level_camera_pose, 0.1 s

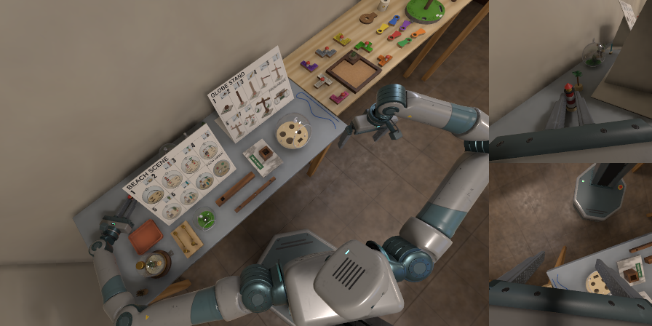R 368 847 412, 0 100 0, -98 0 -18, 128. L -641 1064 255, 16 37 91, 99 0 -17, 22. Base. Camera 1898, -8 93 37, 100 9 0
R592712353500600500402500482128 L340766314516537591599500483022 B500500500

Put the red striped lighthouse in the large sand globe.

L340765314516538591598500482013
